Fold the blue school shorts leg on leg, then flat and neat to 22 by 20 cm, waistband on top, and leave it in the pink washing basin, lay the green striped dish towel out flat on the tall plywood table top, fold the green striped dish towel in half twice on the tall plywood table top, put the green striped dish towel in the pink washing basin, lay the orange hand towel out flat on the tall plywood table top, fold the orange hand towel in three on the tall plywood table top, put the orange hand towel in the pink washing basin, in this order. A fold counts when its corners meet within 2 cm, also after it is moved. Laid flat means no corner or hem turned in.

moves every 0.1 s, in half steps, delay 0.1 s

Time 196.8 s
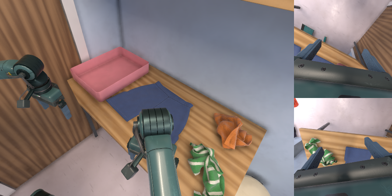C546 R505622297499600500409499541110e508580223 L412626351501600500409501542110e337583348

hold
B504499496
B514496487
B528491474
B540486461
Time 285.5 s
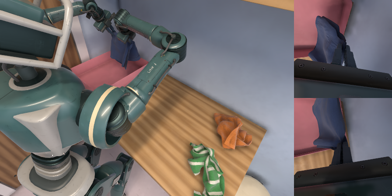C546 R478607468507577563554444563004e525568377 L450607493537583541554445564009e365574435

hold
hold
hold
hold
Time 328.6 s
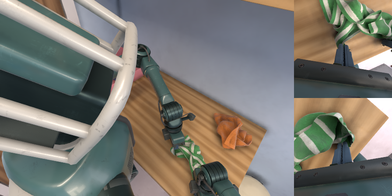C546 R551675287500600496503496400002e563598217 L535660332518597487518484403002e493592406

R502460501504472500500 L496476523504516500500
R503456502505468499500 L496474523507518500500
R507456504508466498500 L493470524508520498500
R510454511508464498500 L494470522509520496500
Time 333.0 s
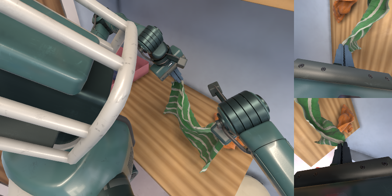C546 R565596315542581541571443541002e560566221 L534596368556581517430557458002e459563419

hold
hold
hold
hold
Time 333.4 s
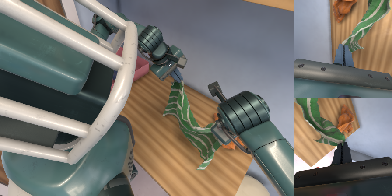C546 R565596315542581541571443541002e560566221 L534596368556581517430557458002e459563419

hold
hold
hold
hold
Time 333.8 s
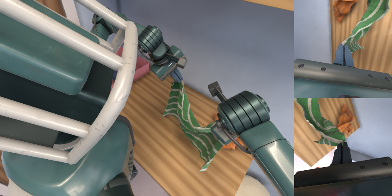C546 R565596315542581541571443541002e560566221 L534596368556581517430557458002e459563419

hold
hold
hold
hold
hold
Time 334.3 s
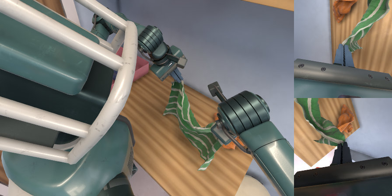C546 R565596315542581541571443541002e560566221 L534596368556581517430557458002e459563419

B499504507
B496511520
R499500502498498499500 B493518535
B490525547
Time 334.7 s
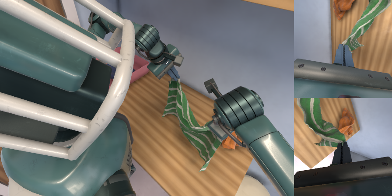C546 R561597323540581543568443545002e561566229 L527596375555581520432557454002e449563422

B487530556
B486532561
B486532561
B488529557
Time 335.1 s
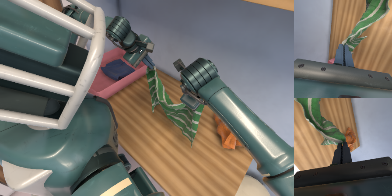C546 R543597350532581549559443557002e559566257 L500596395551581529441557443002e416563428

B490525549
B492519538
B495512523
hold
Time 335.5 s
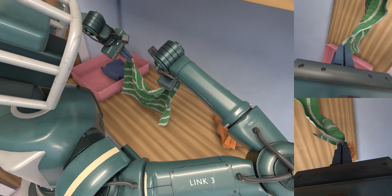C546 R528596366526581552552443563002e555566276 L481596406548581534448558437002e393563429

hold
hold
hold
hold
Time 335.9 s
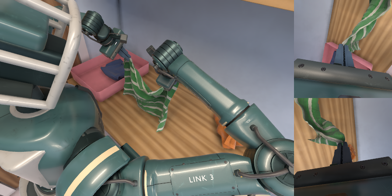C546 R529597366526581552552443563002e555566276 L482596406547581535448557437002e394563429

hold
R500500500
hold
hold
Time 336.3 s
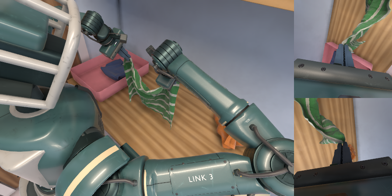C546 R528597366526581552552443563002e555566276 L481596406547581535448557437002e394563429

hold
hold
hold
hold
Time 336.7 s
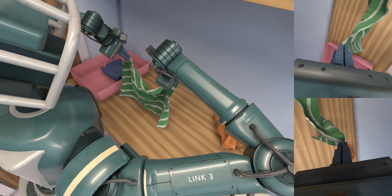C546 R528597366526581552552443563002e555566276 L481596406547581535448557437002e394563429

hold
hold
hold
hold
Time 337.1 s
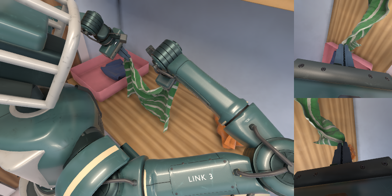C546 R528597366526581552552443563002e555566276 L481596406547581535448557437002e394563429

R506500506 L505500508
R514500511501500498500 L512502514501500498500
R524502519504500498500 L521502524502502497500
R531502523504502498500 L525502532504502498500
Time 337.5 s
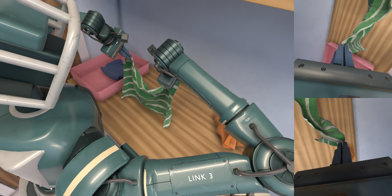C546 R531597368527580553552441562002e555567276 L484596408549580535448558438002e394564429

R538502530504502498500 L531504542505502496500
R544502536505500496500 L538504549506504494500
R546504537508502495500 L539504551506504494500
R546502537508502495500 L540504550503502495500
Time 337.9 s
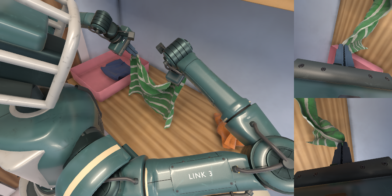C546 R540597375529578556551438560002e556569278 L491597418552578536448562441002e396567430

R546502537507502497500 L540504550503502495500
R546500539507502497500 L540504550506504494500e512508503
R546502539505502496500 L540504550506504494500e511504502
R546502537506500494500 L539502551506502494500
